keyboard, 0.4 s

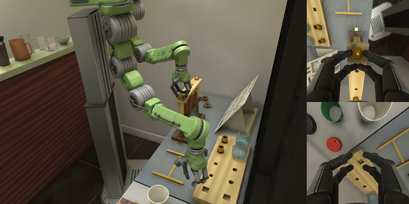R 121 747 633, 0 100 0, -44 0 90, 24, tips 19 -20 146, 18 20 147, -18 20 146, -18 -20 147. L 117 602 1086, 2 100 9, -88 -2 47, 23, tips 19 19 147, 18 -20 146, -18 -6 142, -18 6 142. Base. Camera 878, -3 51 86, 100 6 0

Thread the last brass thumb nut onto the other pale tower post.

L> d5 f2 s3 k1 e18 x15
